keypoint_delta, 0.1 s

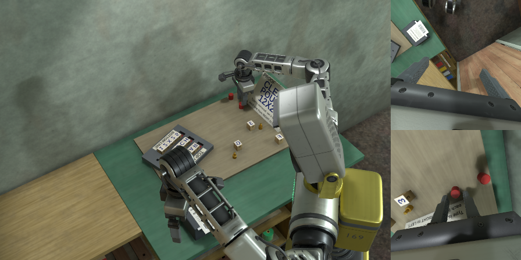R 136 1393 1440, 0 100 0, -35 0 94, 31. L -70 1005 635, 0 100 0, -23 0 -97, 110. Base. Camera 1453, -3 74 67, 100 4 0

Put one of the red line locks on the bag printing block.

R498512499500500501500500501 B500500500
